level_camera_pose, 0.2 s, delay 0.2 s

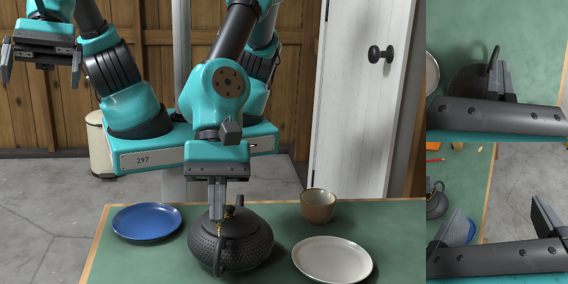R -276 195 760, 12 47 -87, -96 -16 -22, 94. L 5 365 610, -1 80 -60, -100 0 2, 0. Camera 479, 0 38 92, 100 0 0
R431549440512547413404484478094 L501591402499580440400500502000

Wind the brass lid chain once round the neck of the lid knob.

L494594416496582442400500507000
